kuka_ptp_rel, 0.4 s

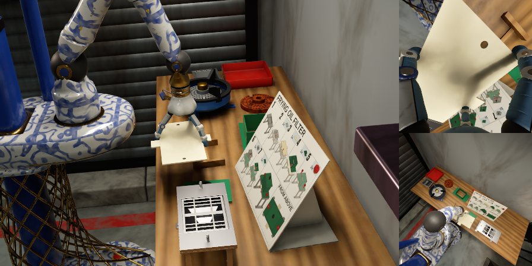R joints 9 26 0 132 1 22 -20, 390 -46 142, 0 1 -100, 98 19 0, 142, tips 0 -88 142, 81 46 139, -82 47 138. Torso joints 593. Base. Camera 391 -1473 939, 3 87 -49, 100 -7 -6

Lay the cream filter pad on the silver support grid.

PTP_REL {A1 15.21, A2 -0.79, A3 -0.49, A4 -5.63, A5 0.16, A6 6.64, A7 -14.42}
